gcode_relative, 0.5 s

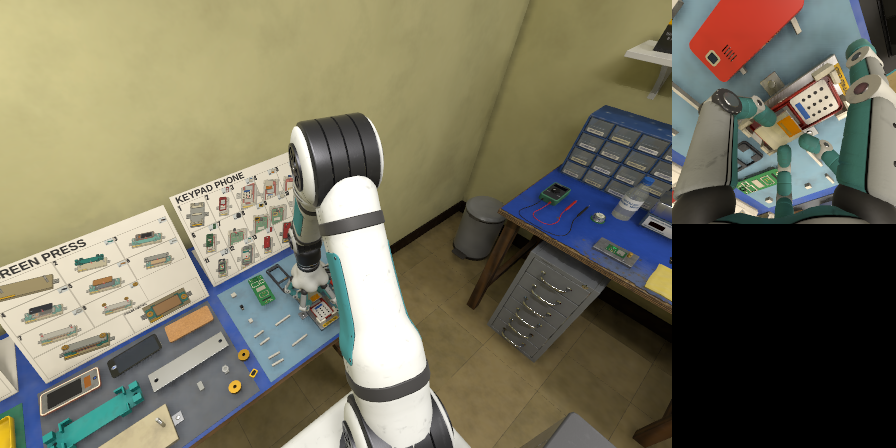R 494 -138 35, 0 -2 -100, -4 100 -2, 37, tips 0 -27 133, 98 -32 141, 15 22 133, -15 21 133, -98 -32 141. Base. Camera 9 136 850, 58 -43 -69, -60 -80 0

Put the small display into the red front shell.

G91 G1 X-0.1 Y-0.1 Z-8.7 A0.0 B0.0 C0.0 S22.3
